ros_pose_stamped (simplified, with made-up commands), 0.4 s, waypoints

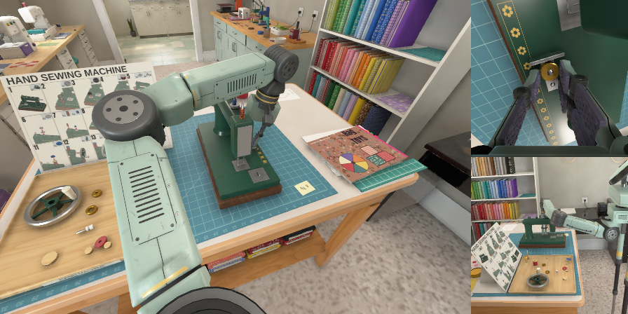R 700 -218 85, 6 24 -97, 22 95 25, 24. Base. Head -17 43. Camera 235 -25 482, 70 -22 -68, -30 -96 0
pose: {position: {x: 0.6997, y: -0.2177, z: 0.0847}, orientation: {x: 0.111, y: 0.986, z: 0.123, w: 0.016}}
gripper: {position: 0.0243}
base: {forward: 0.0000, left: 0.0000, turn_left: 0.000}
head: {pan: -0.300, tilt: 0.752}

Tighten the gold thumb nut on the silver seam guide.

pose: {position: {x: 0.6998, y: -0.2163, z: 0.0846}, orientation: {x: 0.116, y: 0.985, z: 0.127, w: 0.015}}
gripper: {position: 0.0345}
base: {forward: -0.0001, left: 0.0002, turn_left: 0.000}
